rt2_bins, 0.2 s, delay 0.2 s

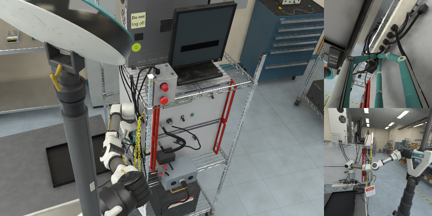R 535 -647 119, -4 -9 -99, -37 -92 10, 6, tips 0 -11 200, 8 0 199, -5 8 199. Base. Camera -455 211 1608, 50 -55 -67, -70 -71 6

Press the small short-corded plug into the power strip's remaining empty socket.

0 129 129 128 129 126 128 249 128 126 128 130 129 128 128 128 128 128 128 128
